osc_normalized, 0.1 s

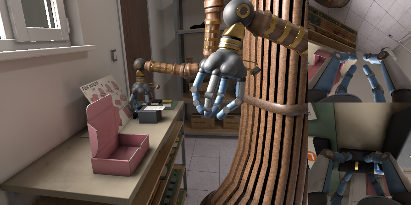R 473 -491 36, 5 -3 -100, 93 37 4, 80, tips 0 -44 177, 32 0 176, -2 56 178, -51 0 177. L 418 356 240, 31 1 -95, -67 71 -22, 36, tips 0 28 179, 28 0 179, 0 -28 178, -28 0 179. Base. Camera 735 966 454, -22 -94 -25, -96 25 -8

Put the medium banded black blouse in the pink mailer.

[0.005, 0.003, 0.001, 0.007, 0.011, -0.001, 0.47, 0.000, 0.013, -0.001, -0.011, 0.000, 0.000, -0.002, -0.010, -0.003, 0.011, 0.000, -0.002, 0.000, 0.000, 0.000, 0.000, 0.000, 0.000, 0.63, 0.000, 0.000, 0.000, 0.000, 0.000, 0.000, 0.000, 0.000, 0.000, 0.000, 0.000, 0.000, 0.000, 0.000, 0.000]
